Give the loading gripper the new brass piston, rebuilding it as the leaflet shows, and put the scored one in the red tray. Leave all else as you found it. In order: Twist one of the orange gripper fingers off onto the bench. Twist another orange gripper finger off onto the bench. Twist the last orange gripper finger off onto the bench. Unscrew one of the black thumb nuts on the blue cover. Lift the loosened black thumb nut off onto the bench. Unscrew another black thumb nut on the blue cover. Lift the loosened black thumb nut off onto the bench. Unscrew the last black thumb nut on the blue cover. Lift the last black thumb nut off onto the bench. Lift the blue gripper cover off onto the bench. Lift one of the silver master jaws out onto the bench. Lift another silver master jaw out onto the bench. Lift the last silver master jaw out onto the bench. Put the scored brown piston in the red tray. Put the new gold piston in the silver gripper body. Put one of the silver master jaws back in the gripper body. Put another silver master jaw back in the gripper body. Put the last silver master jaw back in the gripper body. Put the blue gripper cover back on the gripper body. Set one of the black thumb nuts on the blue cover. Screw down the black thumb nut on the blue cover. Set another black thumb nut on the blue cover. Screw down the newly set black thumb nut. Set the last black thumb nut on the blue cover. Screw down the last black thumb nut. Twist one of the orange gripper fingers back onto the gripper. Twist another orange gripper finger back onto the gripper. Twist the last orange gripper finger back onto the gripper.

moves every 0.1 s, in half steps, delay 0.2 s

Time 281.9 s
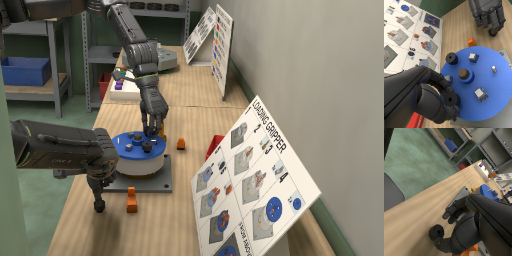C525 R452635433506600503475499597033t512517604i520562605m505563605r492534555l482533550e418556357 L475616488488598514435481574022t512477604i520442605m505443605r492466552l483467547e427537556

L500498504501352497500
L499498503501350497500r500500498e529502431
L499498503501378497500
L499498503502424499500e514490454
L499498503
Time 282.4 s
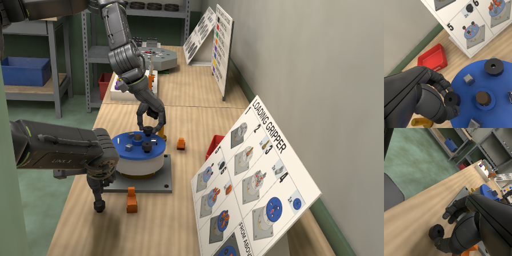C525 R452635433506600503475499597033t512517604i520562605m505563605r492534555l482533550e418556357 L474616488483598494406482470022t513477604i520442605m505443605r492466549l482467544e431535545

hold
hold
hold
L501498502500548500500t502493498i500503499m500502499
L500498500500598500500t499500500i500501500m500499500
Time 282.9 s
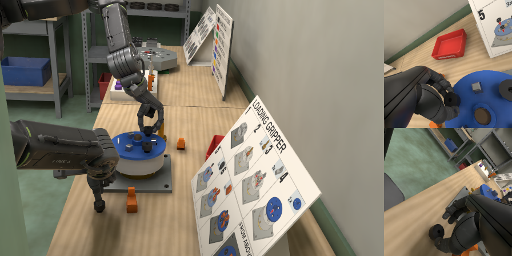C525 R452635433506600503475499597033t512517604i520562605m505563605r492534555l482533550e418556357 L474616488485599491416483449022t512477604i519443605m505443605r492467549l482467544e432534542

L499498498500636500500t500501500i500499500e477500560
L497498499500648500500t500501500i500498500m500498500
L497498499500646500500t499501500i500497500m500498500
L497498499500642500500t499501500
L496498497500638500500i500499500
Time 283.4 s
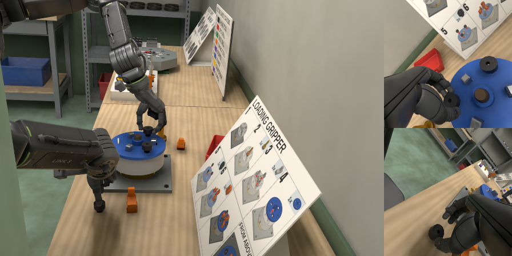C525 R452635433506600503475499597033t512517604i520562605m505563605r492534555l482533550e418556357 L475616488482598503402482512025t513480604i520441605m505442605r492467549l482467544e428534550

L497498499497636499500t500501500r500500501l500500501e499572523
L497498499497638499500t500501500r500500503l500500502
L496498502496644502500t500499500m501499501r500500506l500500505
L494498501498648501500t501500500i500504500m501504500r500500506l500500505
L491498500497648504500m501504500e529548439
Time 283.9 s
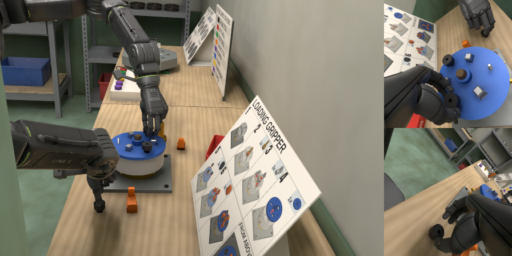C525 R452635433506600503475499597033t512517604i520562605m505563605r492534555l482533550e418556357 L475616488493598518460481590028t512481604i520440605m505440605r492467550l482467545e427543557

L493500499498588501500t500499500i500499500m500502500
L497498499498492501500t500495499i500501499r500499500
L499498503499406498500t501489498i500502499m500503499r500500498l500500498
L500498504499364498500i500504499e477454546
L499498503499354498500t501489497m500504498r500500497l501500498
